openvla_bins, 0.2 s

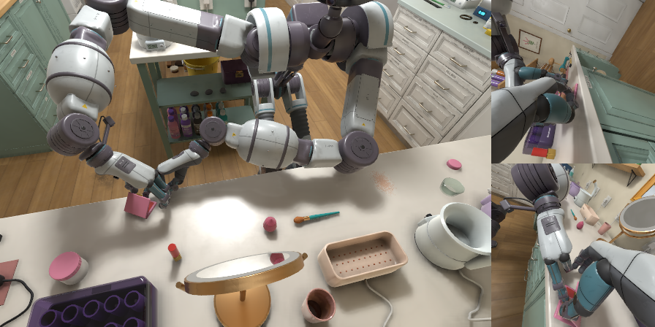R -287 91 736, -2 64 77, 94 27 -19, 84, tips 21 6 153, 30 111 154, 6 110 155. L -232 113 779, -9 98 19, 93 1 36, 0, tips 44 -96 117, 40 -137 149, 8 -50 80. Camera 1489, 3 -63 -77

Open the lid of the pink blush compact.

126 129 120 128 128 128 181 128 128 128 128 128 128 128 128 128 128 129 129 128 128 128 0 128 128 128 128 128 128 128 128 128
